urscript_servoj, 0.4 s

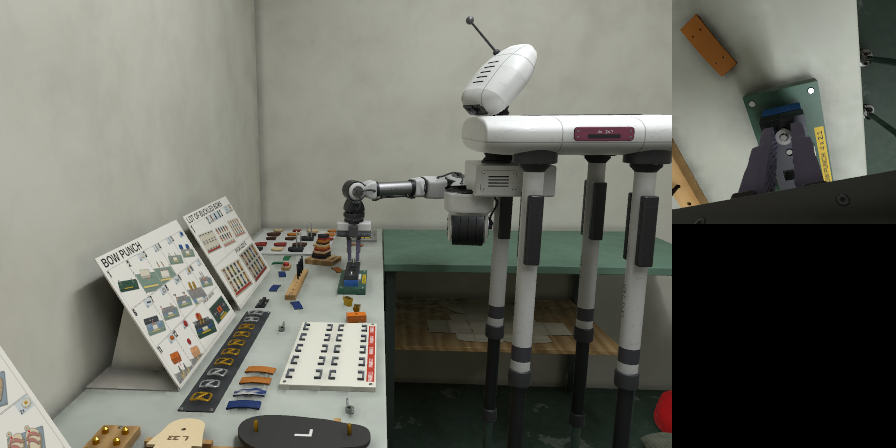R joints 98 99 -85 121 -79 89 -67, 570 -247 73, 1 0 -100, -100 0 -1, 15. Torso joints 549. Base. Camera 481 1518 516, 8 -98 -18, -100 -8 -1
servoj([1.7176, 1.7330, -1.4766, 2.1116, -1.3854, 1.5585, -1.1717])
rq_move(220)
set_torso([0.549])
set_base([0.000, 0.000, 0.0000])

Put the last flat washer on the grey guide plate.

servoj([1.7161, 1.7223, -1.4964, 2.1152, -1.4039, 1.5469, -1.1693])
rq_move(255)
